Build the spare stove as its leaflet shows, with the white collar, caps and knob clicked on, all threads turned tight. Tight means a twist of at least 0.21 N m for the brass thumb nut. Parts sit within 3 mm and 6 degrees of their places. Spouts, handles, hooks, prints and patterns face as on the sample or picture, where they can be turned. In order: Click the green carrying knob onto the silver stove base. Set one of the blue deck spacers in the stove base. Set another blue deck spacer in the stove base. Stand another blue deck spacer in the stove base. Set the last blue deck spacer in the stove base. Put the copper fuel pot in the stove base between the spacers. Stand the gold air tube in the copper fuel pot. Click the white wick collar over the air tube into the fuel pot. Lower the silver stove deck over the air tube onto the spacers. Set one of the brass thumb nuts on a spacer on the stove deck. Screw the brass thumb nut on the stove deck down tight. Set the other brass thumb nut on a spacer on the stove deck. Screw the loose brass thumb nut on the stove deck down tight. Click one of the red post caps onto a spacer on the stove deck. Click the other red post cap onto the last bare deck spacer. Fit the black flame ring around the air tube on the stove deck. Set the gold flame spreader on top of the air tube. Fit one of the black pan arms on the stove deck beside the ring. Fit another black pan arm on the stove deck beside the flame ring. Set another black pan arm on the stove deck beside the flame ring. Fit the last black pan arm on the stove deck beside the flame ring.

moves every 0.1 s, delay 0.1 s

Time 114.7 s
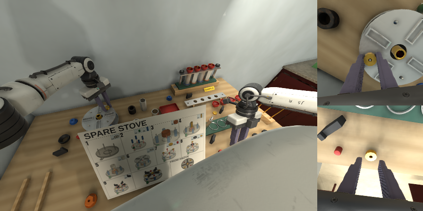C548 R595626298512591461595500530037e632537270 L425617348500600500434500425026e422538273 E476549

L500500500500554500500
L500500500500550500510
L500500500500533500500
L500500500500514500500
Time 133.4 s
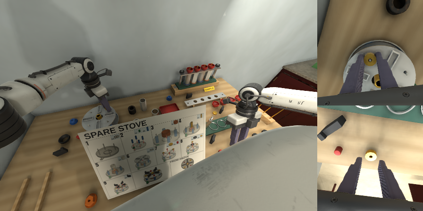C548 R595626298512591461595500530037e632538270 L425618348500600500562500421026e422538273 E476549

R500507500 L500500500500553500500
R501511500 L500500500500553500500
R501514500 L500500500500553500500
R500512500 L500500500500554500500e501499500
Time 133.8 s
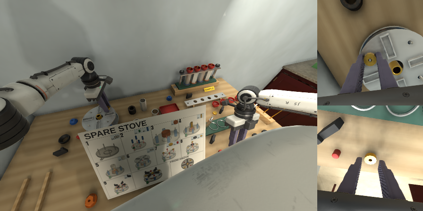C548 R595631298512591461595500530037e631537273 L425618348500600500486500401026e422539273 E476549

R500508500 L500500500501550500500
L500500500501531500500
Re500496503 L500500500500512500500
hold
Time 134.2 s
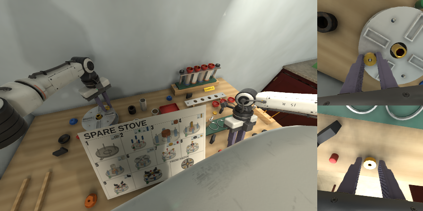C548 R595632298512591461595500530037e631536274 L425617348500600500443500418026e422538273 E476549

hold
hold
R499500500500500500463 L500500500500501500511
hold
R500500500
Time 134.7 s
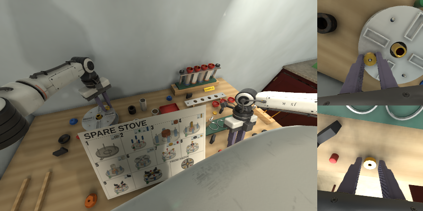C548 R595632298512591461595500530037e631536274 L425617348500600500442500418026e422538274 E476549

hold
hold
hold
R500499500 L500500500500497500500
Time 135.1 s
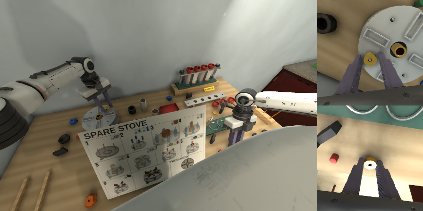C548 R595632298512591461595500530026e631536274 L425617348500600500442500419037e422538274 E476549

R500493501 L500500500500480500500
R499485502 L500500500500462500500
R497474507 L500500500500455500500
R495463513 L500500500500454500500e501498502
